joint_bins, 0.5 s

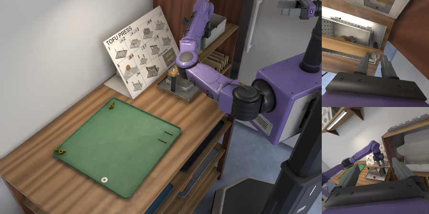R joints 146 111 63 141 115 44 -23, 404 -208 378, 60 80 -7, 78 -60 -18, 94. L joints 86 15 108 65 33 129 32, 599 71 143, 0 0 -100, 51 -86 0, 36. Torso joints 697. Base. Camera -496 880 1055, 63 -34 -70, -47 -88 0

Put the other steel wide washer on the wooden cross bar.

127 130 127 129 127 128 126 255 143 128 129 125 125 147 122 98 131 128 128 128
